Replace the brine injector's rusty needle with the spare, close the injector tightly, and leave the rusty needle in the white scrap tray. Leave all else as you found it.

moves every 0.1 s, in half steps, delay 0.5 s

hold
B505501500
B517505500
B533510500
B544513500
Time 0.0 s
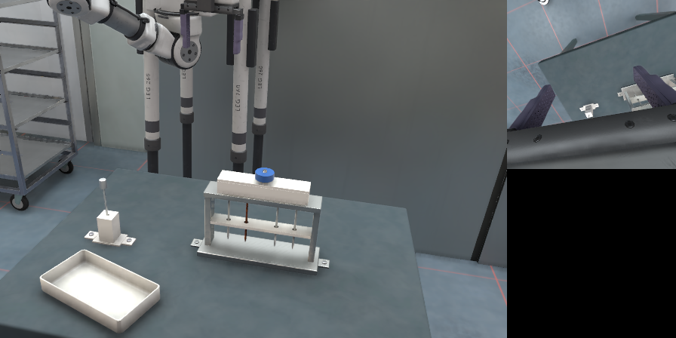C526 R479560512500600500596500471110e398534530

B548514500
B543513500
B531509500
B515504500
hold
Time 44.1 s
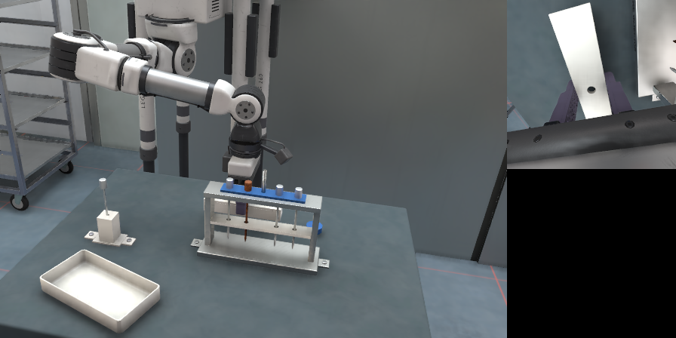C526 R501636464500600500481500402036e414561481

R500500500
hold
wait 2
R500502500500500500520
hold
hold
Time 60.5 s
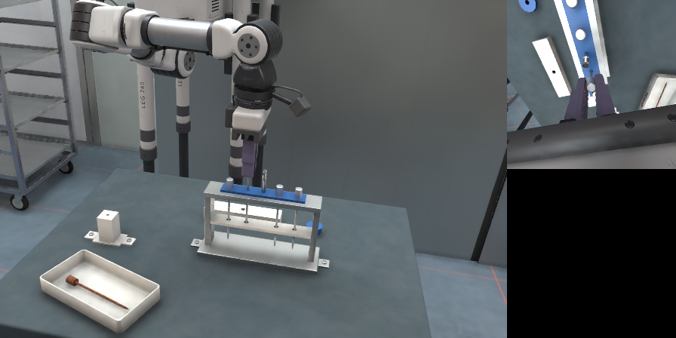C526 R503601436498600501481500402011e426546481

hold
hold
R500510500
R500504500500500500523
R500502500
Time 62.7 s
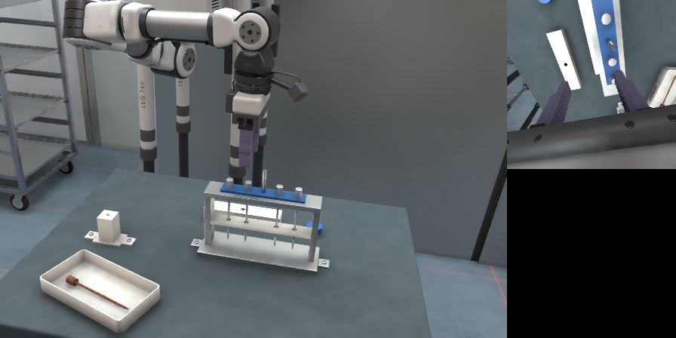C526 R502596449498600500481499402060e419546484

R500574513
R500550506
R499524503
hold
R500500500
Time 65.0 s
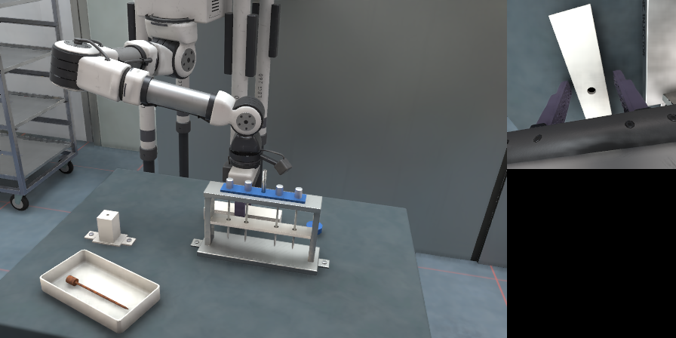C526 R501639465500600500481500402044e414564481

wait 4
R500500500500500500504
hold
hold
R500486500
R500466500
R501436496
R503412490
R506400481
R509396471
R512398462
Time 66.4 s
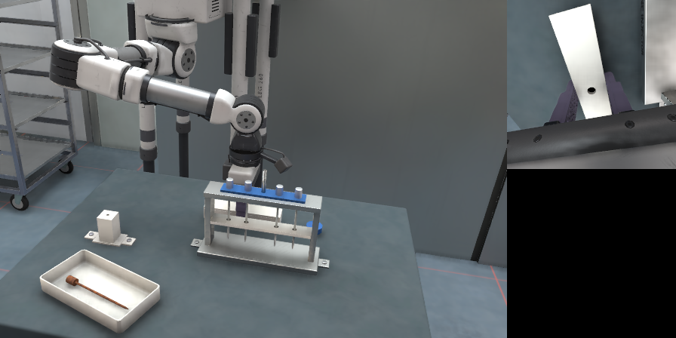C526 R501636464500600500481500402036e414562481

R515402454
R516408445
R519414436
R521428427
R521446427
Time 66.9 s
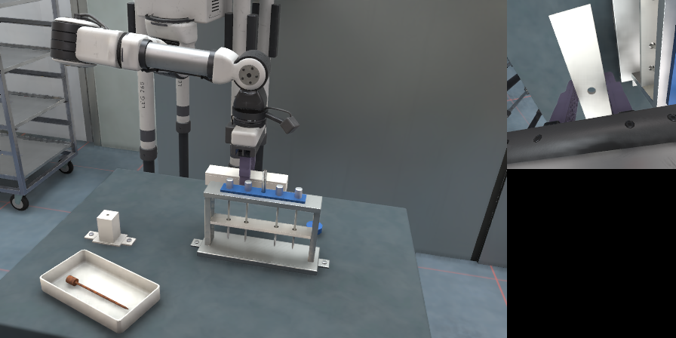C526 R503610458500600500481500402036e417550483

R516480439
R512514457
R506542476
R501552491
R500536500
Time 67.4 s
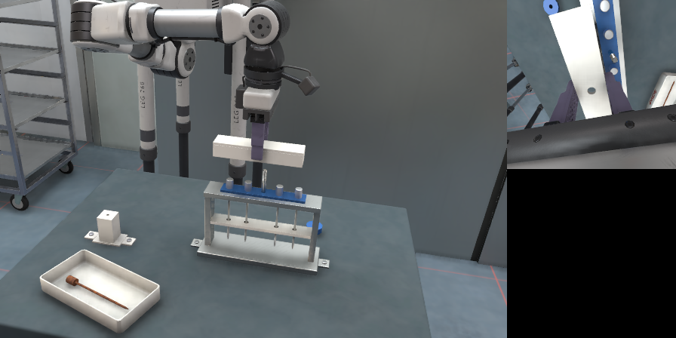C526 R508589441500600501481501402036e429543481

hold
R500500500
R500500500
hold
R500504500
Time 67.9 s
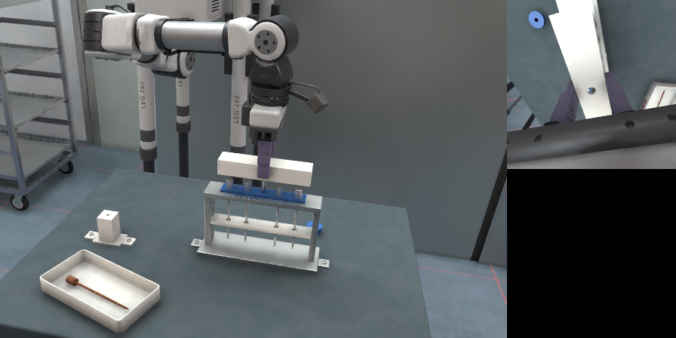C526 R510598435500600500481500402036e432548479

R500510500
R500516500
R500520500
R500522500
R500522500
R499522498
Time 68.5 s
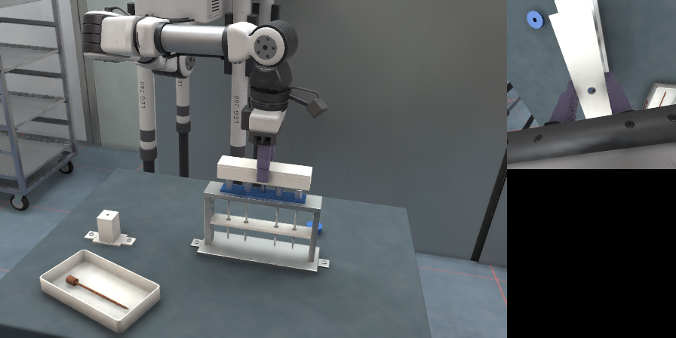C526 R510599435500600500481500402036e432548479

R499520498
R500512500
hold
hold
R500500500
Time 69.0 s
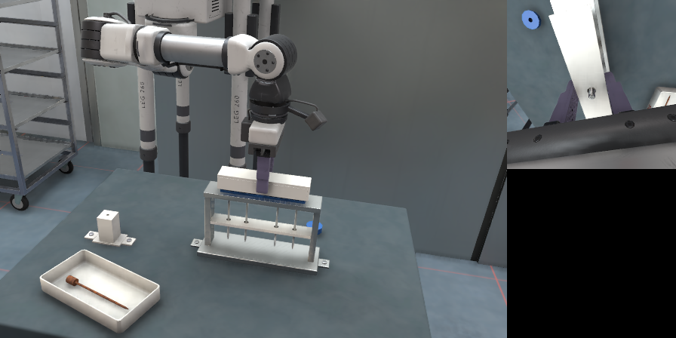C526 R510605434500600500481500402036e431551478

hold
hold
hold
R500500500500500500520
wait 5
R500490500
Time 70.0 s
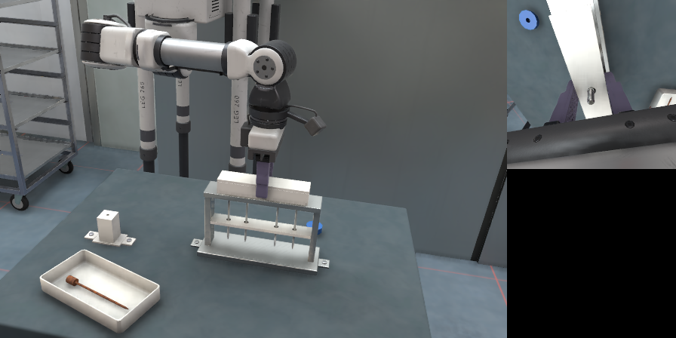C526 R510606434500600500481500402038e431552478

R500466500
R506442506500492500500
R521432516500470500500
R538442529500448500500
R560472542500438500500
R571502551500434500500
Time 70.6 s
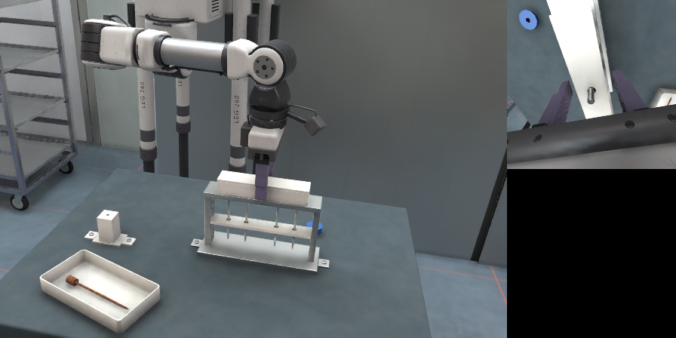C526 R510604434500600500481500402056e432550478

R572532553501434502500
R566554547500434500500
R557572539500434500500
R546580534500434500500
R537588527500434500500
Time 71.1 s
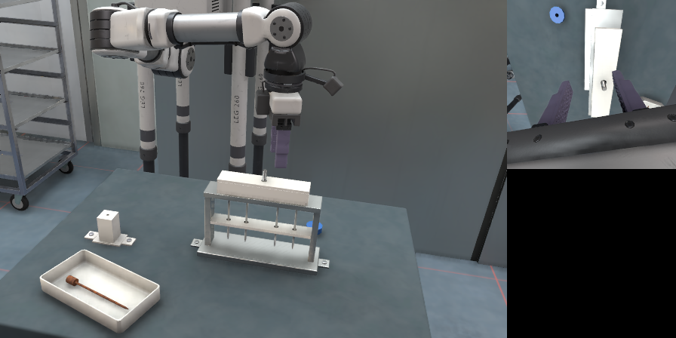C526 R520591442500600500520500402056e440547478

R528592520500434500500
R519596512500434500500
R513588508500440500500
R508570504500452500500
R503546503500468500500
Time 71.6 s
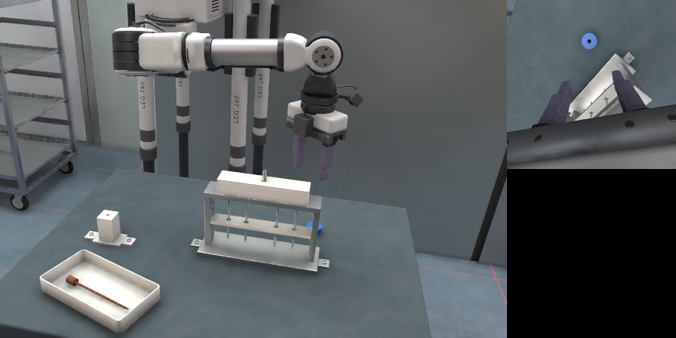C526 R535608453500600500573500432056e449558474

R501520502
hold
hold
R500500500
R500502500
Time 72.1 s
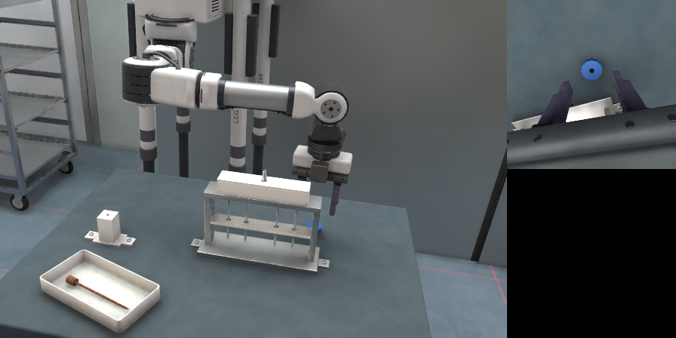C526 R539631456500600500598500479056e451569473

R499514498
R499530498
R500538500500498500500
R500538500
R500526500
hold
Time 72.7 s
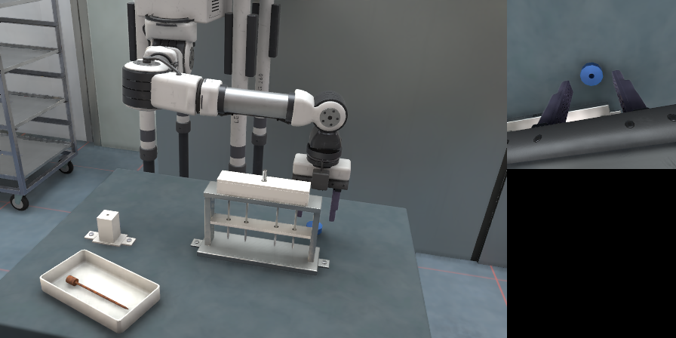C526 R539633456500600500598500482056e451570473

hold
R500498500500500500460
R500500500500500500460
R500500500500500500460
hold
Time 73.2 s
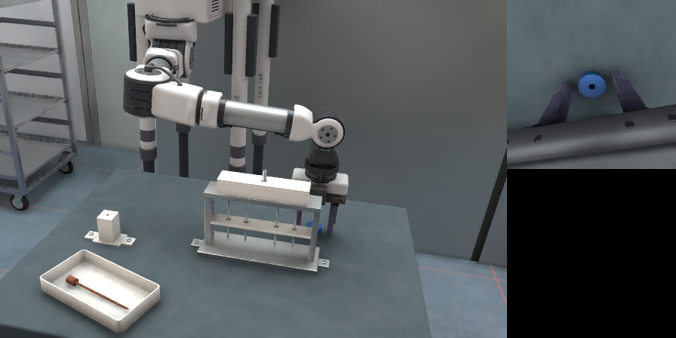C526 R539641456500600500598500483056e452574472

R500500500500500500460
R500500500500500500490
R500500500500500500490
R500500500500500500490
hold
hold
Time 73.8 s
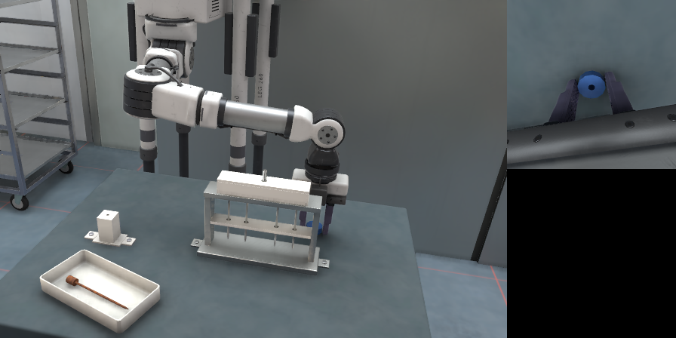C526 R539641456500600500598500482034e452574472

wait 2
R500488500500496500500
R500472500500490500500
R495442498500480500500
R492418494500470500500
R484406491500464500500
R476404485500462500500
R468404477500460500500
R463408473500460500500
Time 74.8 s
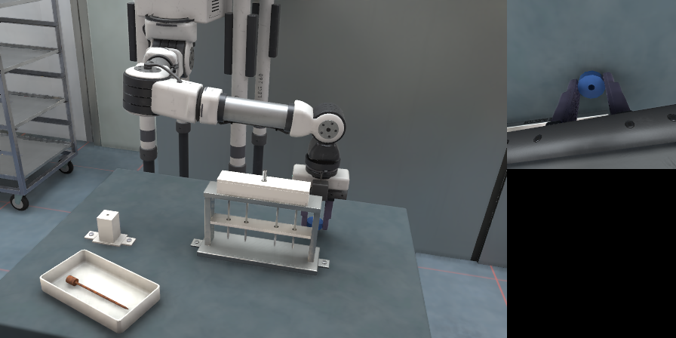C526 R539634455500600500600500490033e451570473

R457412469498462501500
R452416466499462503500
R446422462501460502500
R443432459500460500500
R437446455500464500500
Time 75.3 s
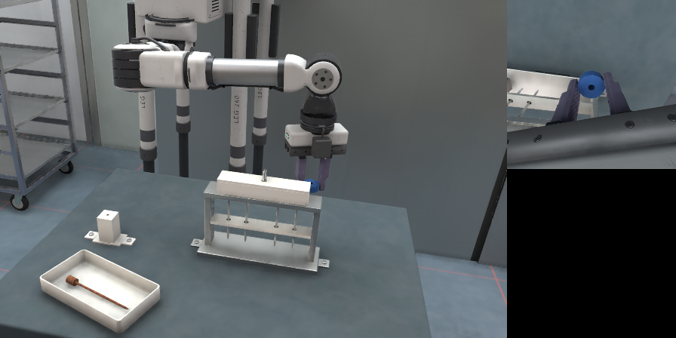C526 R532609451500600500597500526033e445559474

R437466455501466502500
R451500464499470503500
R471528479498478501500
R488530491500488500500
R497518497
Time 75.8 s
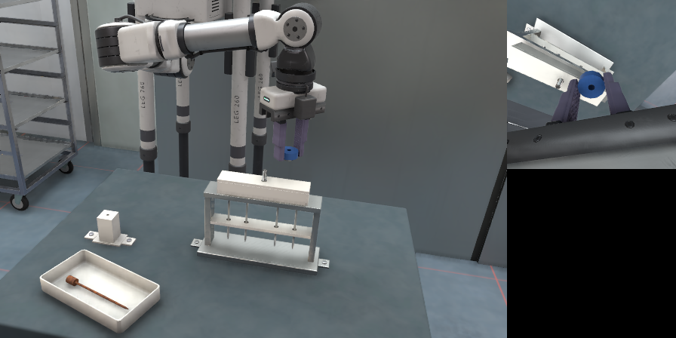C526 R517589440500600500581500558033e438551477

hold
hold
hold
R500502500
R500504500
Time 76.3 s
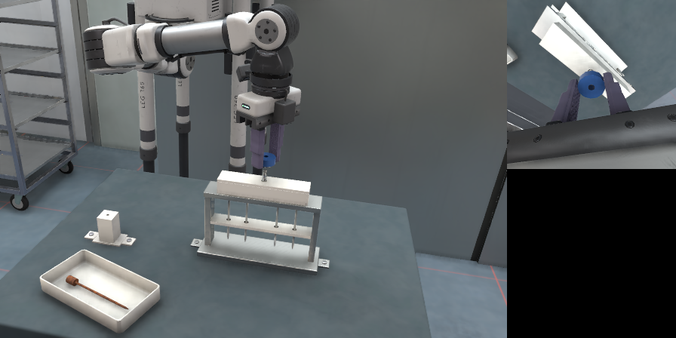C526 R510592435500600500570500571033e433554477

R499506498
R499508498
R500510500
R500512500
R500512500
R500510500
R500510500
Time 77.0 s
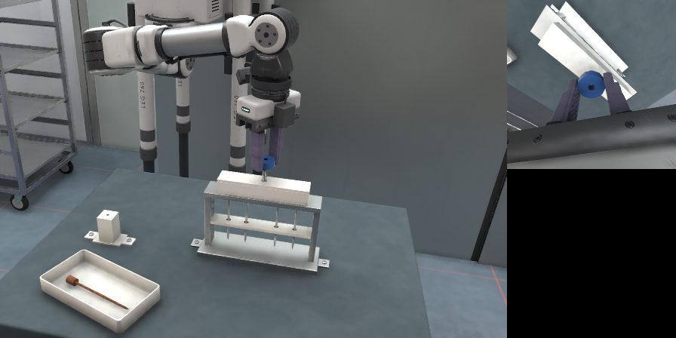C526 R510594434500600500570500571033e433555477

R500510500
R500510500
R500510500
R500508500
hold
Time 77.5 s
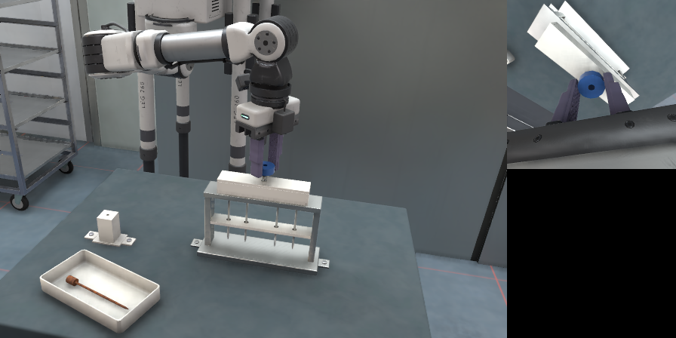C526 R510597434500600500570500571033e433556476

hold
R500506500498544501500
R499506498500590500500
R499506498500608500500
R500506500500610500500
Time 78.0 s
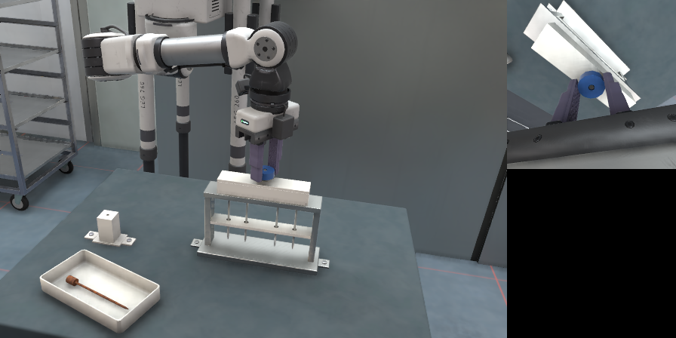C526 R510598435500600501570500571033e432557476

R500504500500610500500
R500504500500610500500
R500504500499610498500
R500504500499610498500
R500504500499610498500
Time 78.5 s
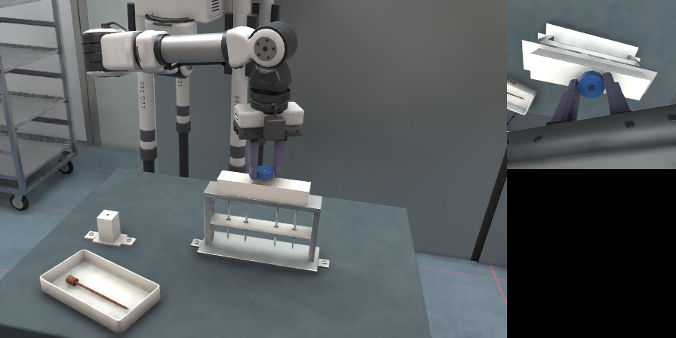C526 R510598435500600500600500507033e432555477

R500504500499610498500
R500504500499610498500
R500504500499610498500
R500504500499610498500
R500504500499610498500
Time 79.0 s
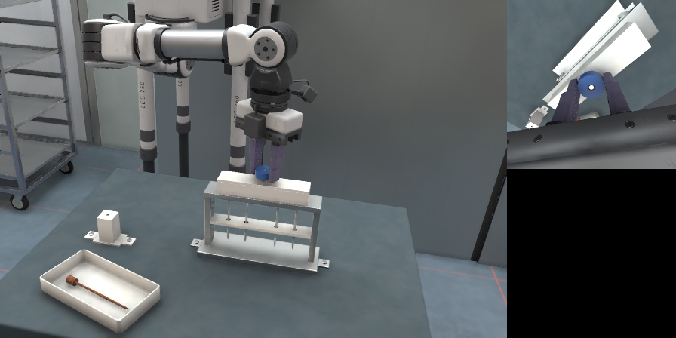C526 R510598435499600500559501419033e432550478

R500504500499610498500
R500502500499610498500e498488505
R500502500499610498500e495508498
R500502500499612498500
R500502500499610498500
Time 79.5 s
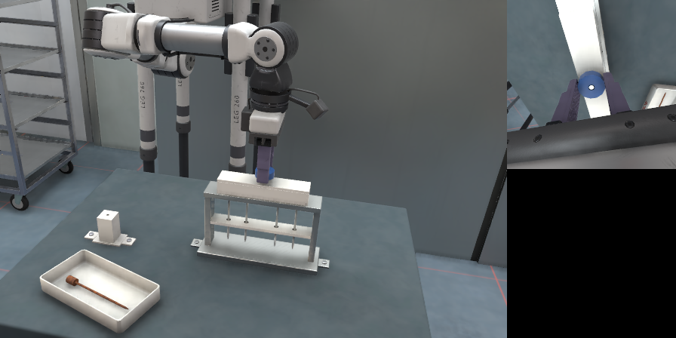C526 R510599435499600501463500407033e433546480

R500502500497610499500e496506499
R499502498499608498500
R499502498499608498500
R500502500497610499500e497502499
R499502498499610498500e492514496
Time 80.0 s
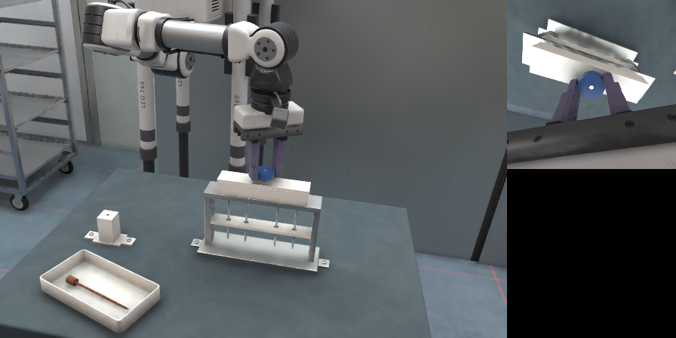C526 R510599435499600501401499483033e433544480

R499502498499608498500
R499502498497608499500
R499502498497610499500
R499502498497602499500
R499502498497564499500
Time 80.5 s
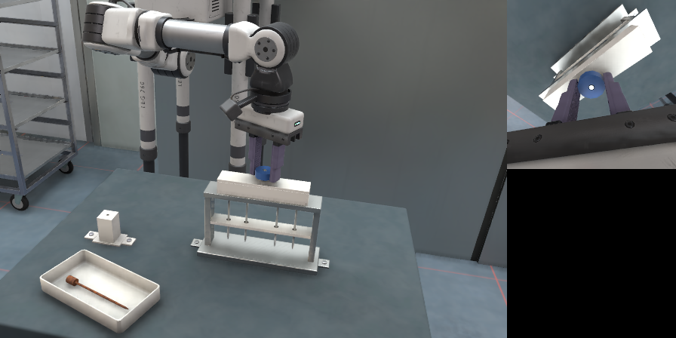C526 R510599435499600501434499575033e433545480

R499500498497524499500
hold
hold
R500502500497498499510
R500502500497488499500
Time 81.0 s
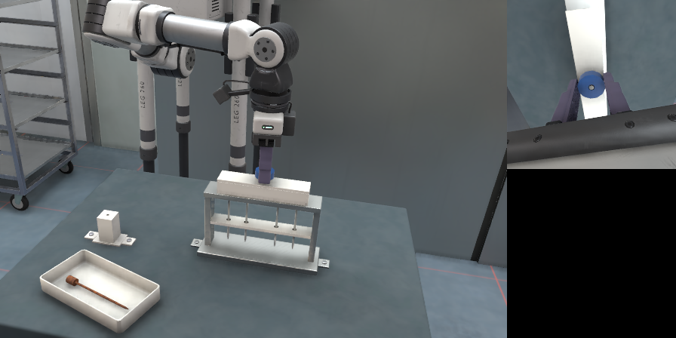C526 R510599435499600501515499599033e434540482

R500502500497446499500
R500502500498402501500
R500500500498382501500
R500498500498380501500
R500500500498380501500
R500500500498380501500
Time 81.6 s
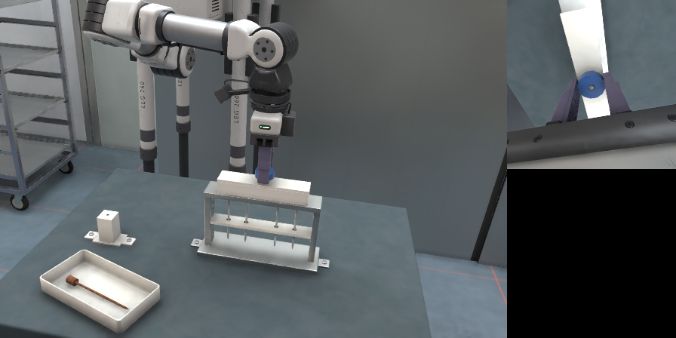C526 R510599435500600501501499600038e433541481

R500500500500380500500
R500500500500380500500
R500500500500380500500
R500500500499380503500
R500500500499380503500
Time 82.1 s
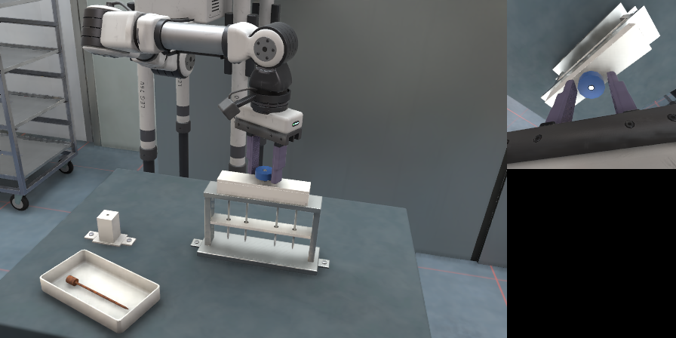C526 R510599435500600500411500545043e432547479

R502500499500380500500
R500500500500380500500e500524494
R500500500498380501500
R501502502499380503500
R500500500501380502500
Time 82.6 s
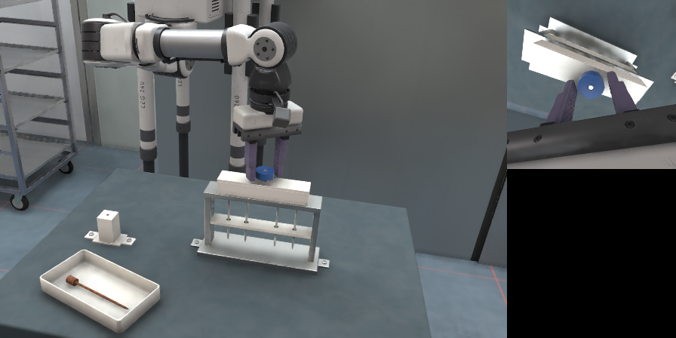C526 R510599435500600500420500440043e432552478

R500500500501380502500
R500500500500380500500
R500500500500380500500e499490503
R500500500500380500500
R500500500498380501500
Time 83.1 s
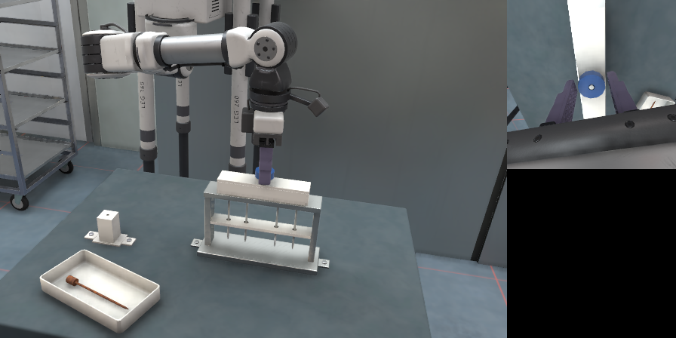C526 R510599435500600500519500402043e432557476

R500502500498380501500
R500500500499380503500
R500500500501380502500
R500500500501380502500
R500500500500388500484
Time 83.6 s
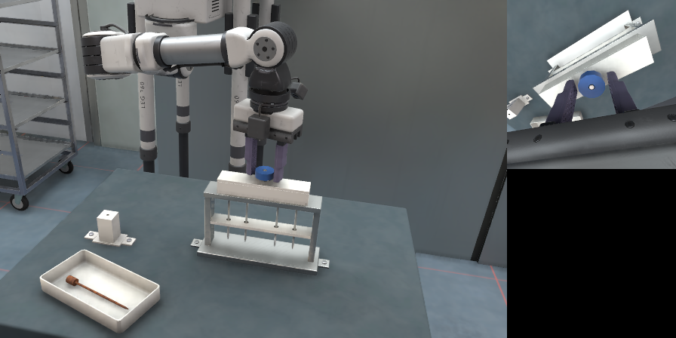C526 R510599435500600500597500475043e432557476

R500500500500432500500
R500500500500486500500
R500500500500548500500
R500500500500596500500e496468508
R500500500500616500500
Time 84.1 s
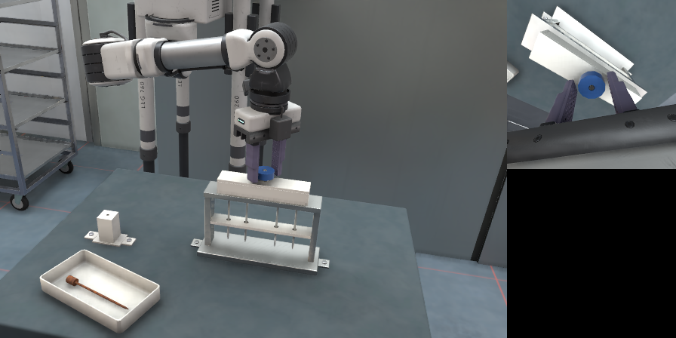C526 R510599435500600500567500574043e432560476

R500500500500620500500
R500500500500620500492
R500500500499620498500e496474508
R500500500499620498500
R500500500499620498500
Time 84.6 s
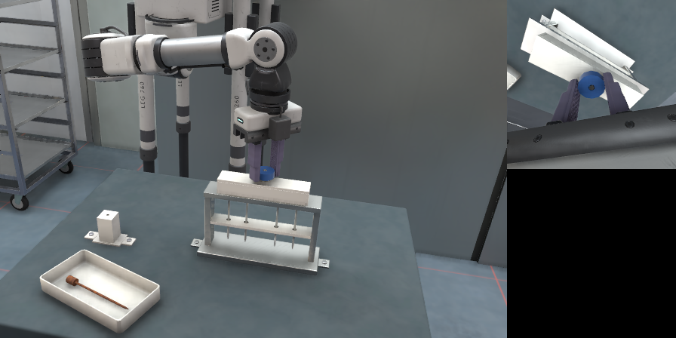C526 R510599435500600500594500535033e432556477

R500500500499620498500e498498501
R500500500499620498500
R500500500499620498500
R500500500499622498500
R500500500499622496500
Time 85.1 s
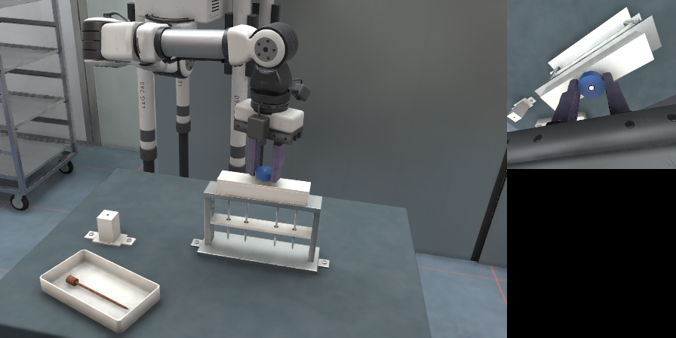C526 R510599435499600500572501431033e432550478

R500500500499620496500
R500500500499620498500
R500500500500620500500e503490503
R500500500499620498500e499510496
R500500500499620498500
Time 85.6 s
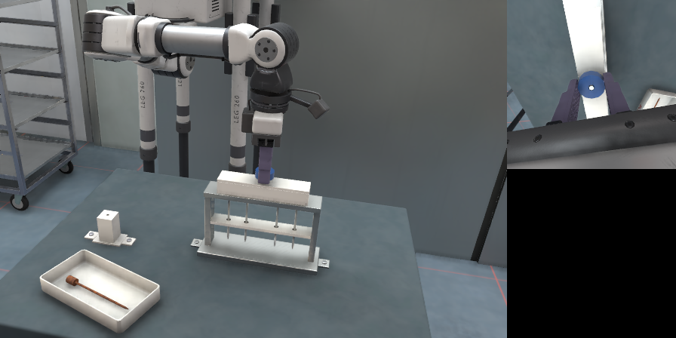C526 R510599435500600500469500405033e432547479

R500500500501620497500e501492502
R500500500501620497500e497506499
R500500500499620498500e497510497
R500500500499620496500
R500500500499620496500e496502499
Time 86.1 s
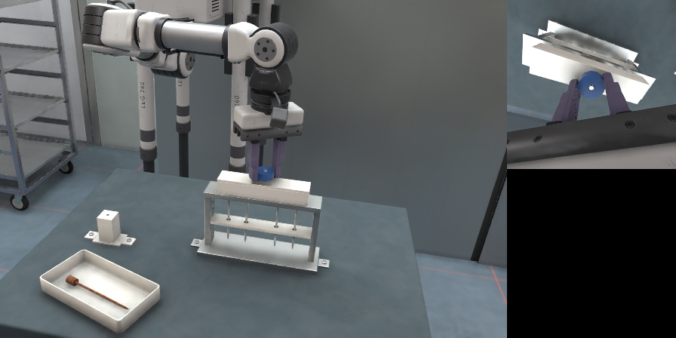C526 R510599435499600500401499486033e433545480

R500500500499620498500
R500500500499620498500
R500500500499612498500e498482507
R500500500497572499500
hold
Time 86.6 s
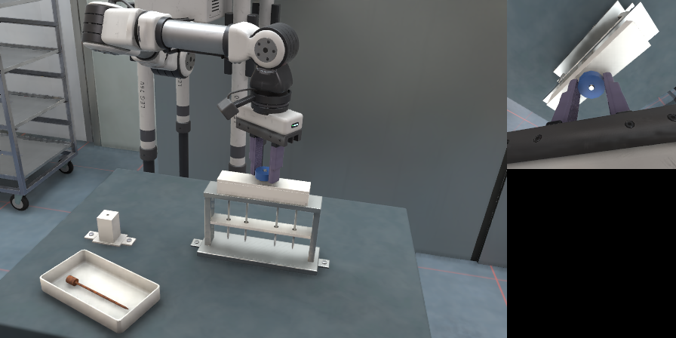C526 R510599435499600501444499583033e433545480

R500500500497504499500
hold
R500500500498500501510
R500500500498498501500
R500500500498488501500
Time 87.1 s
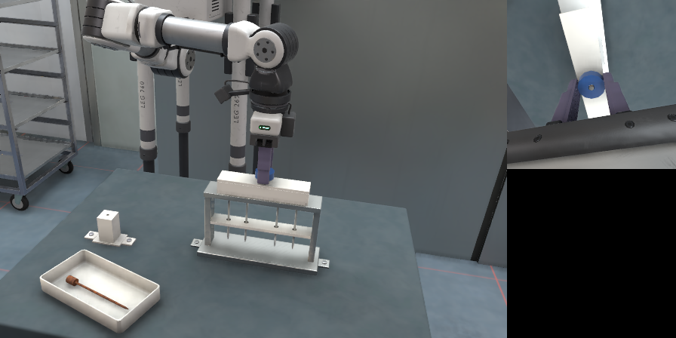C526 R510599435500600501517499599033e433542481

R500500500498448501500
R500500500498404501500
R500500500498384501500
R500500500500380500500
R500500500501380502500
R499502498498380501500
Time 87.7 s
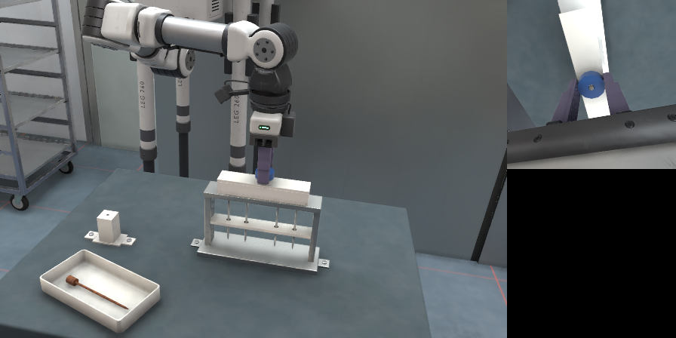C526 R510599435500600500508500600041e433543481

R500500500498380501500
R500500500501380502500
R500500500501380502500
R500502500498380501500
R500500500498380501500
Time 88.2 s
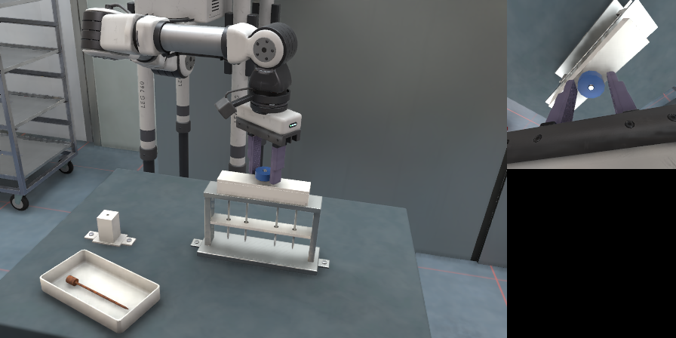C526 R510599435500600500416500555043e432548479

R500500500500380500500e504524492
R500500500501380502500
R500500500500380500500
R501500502500380500500
R500500500498380501500
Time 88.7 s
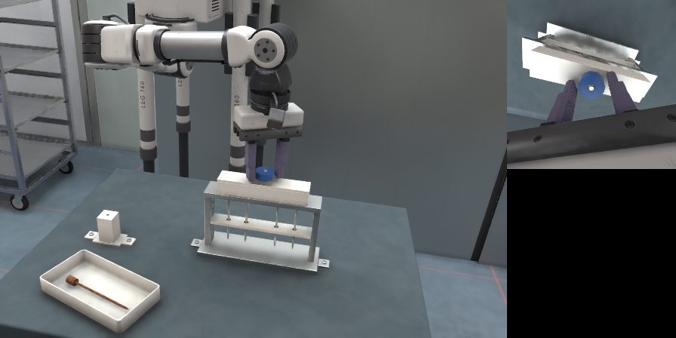C526 R510599435500600500414500449043e432553477

R500500500498380501500
R500500500501380502500e503490501
R500500500501380502500
R500500500498380501500
R500502500498380501500
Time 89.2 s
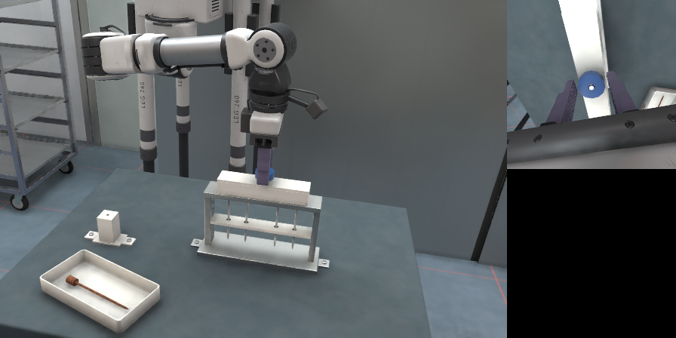C526 R510599435500600500508500400043e432558476

R500500500501380502500
R500500500501380502500e503492501
R500500500500380500500e498480505
R500498500498380501500
R500500500498388501485
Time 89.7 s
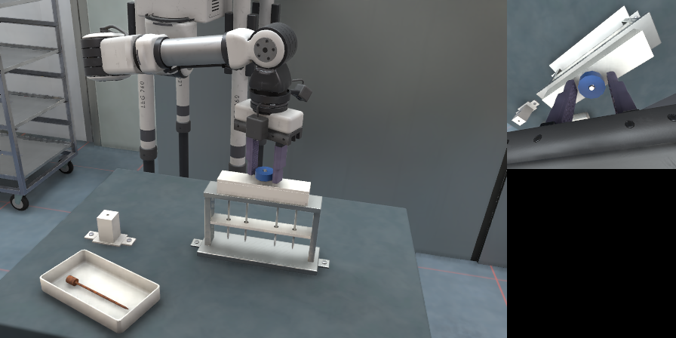C526 R510599435500600500593500464043e432558476

R500502500501432502500
R500500500500486500500
R500498500500548500500
R500500500500596500500
R500500500500616500500
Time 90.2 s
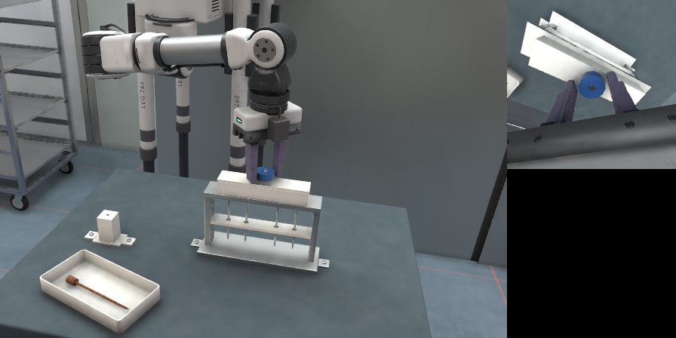C526 R510599435500600500574500568043e432557476

R500500500499620498494
R500500500499620498500
R500500500501620497500
R500500500501620497500
R500500500499620498500
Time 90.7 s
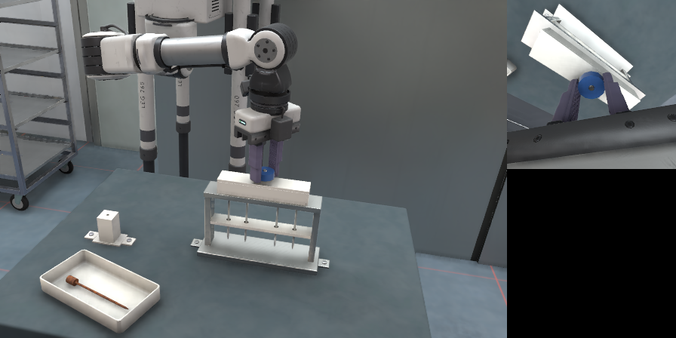C526 R510599435500600500589500545032e432555477

R500500500499620496500
R500498500499620496500
R500498500499622496500
R500498500499622496500
R500498500497620497500
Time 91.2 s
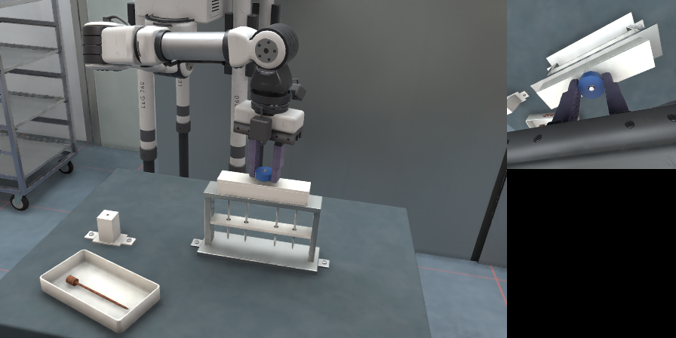C526 R510599435499600500580501440031e432551478

R500498500497620499500
R500498500497620499500e496498501
R500498500497620499500
R500498500497620499500e497492503
R500498500497620499500e496504499
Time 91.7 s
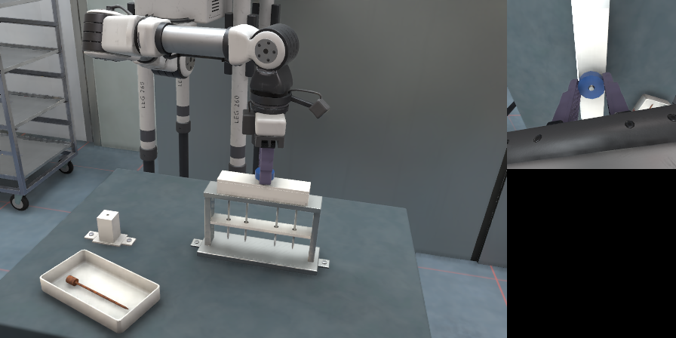C526 R510599435499600501480501402031e433546480

R500498500497620499500
R500498500499620498500e499490504
R500498500499620498500e499504498
R500498500499620498500
R500498500499620498500e501494502
